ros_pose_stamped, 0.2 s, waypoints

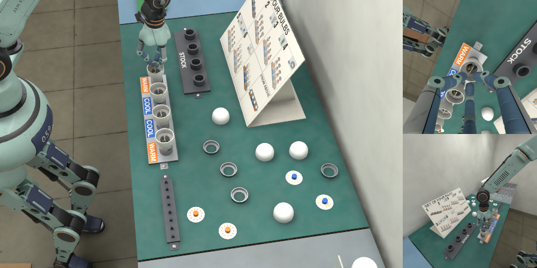R 358 262 118, -8 -5 -100, 95 28 -9, 15, tips 0 -15 147, 13 8 146, -13 7 147. Base. Camera 710 -908 1265, -11 61 -78, 99 15 -2
pose: {position: {x: 0.3581, y: 0.2616, z: 0.1182}, orientation: {x: -0.597, y: -0.801, z: 0.045, w: 0.019}}
gripper: {position: 0.0145}
thumb: {thumb_x: 0.0000, thumb_y: -0.0154, thumb_z: 0.1467}
index: {index_x: 0.0134, index_y: 0.0076, index_z: 0.1464}
middle: {middle_x: -0.0131, middle_y: 0.0074, middle_z: 0.1466}
base: {forward: 0.0000, left: 0.0000, turn_left: 0.000}

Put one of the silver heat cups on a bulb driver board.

pose: {position: {x: 0.3751, y: 0.2419, z: 0.1202}, orientation: {x: -0.597, y: -0.801, z: 0.039, w: 0.016}}
gripper: {position: 0.0495}
thumb: {thumb_x: 0.0000, thumb_y: -0.0374, thumb_z: 0.1467}
index: {index_x: 0.0324, index_y: 0.0186, index_z: 0.1464}
middle: {middle_x: -0.0321, middle_y: 0.0184, middle_z: 0.1466}
